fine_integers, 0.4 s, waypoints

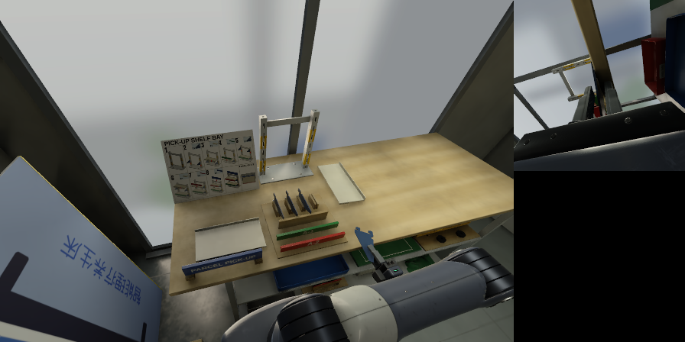R 249 -432 -7, 100 -7 -1, -1 0 -100, 20. Base. Camera 18 124 783, 70 -25 -67, -33 -94 0
24901,-43193,-704,-11789,12649,-12594,1959,0,0,0

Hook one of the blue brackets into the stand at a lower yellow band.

24902,-43198,-702,-11800,12646,-12598,0,-2,-1,0
